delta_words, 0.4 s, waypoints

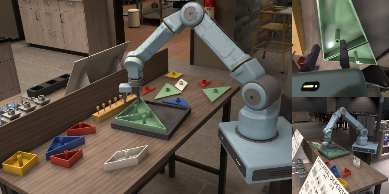R -71 648 1396, 0 100 0, 100 0 -7, 51. Base. Camera 1530, -2 41 91, 100 4 0

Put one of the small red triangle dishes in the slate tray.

R left 79 up 15 near 118 tipnear 5 cw 14 tipleft 1 B500500500
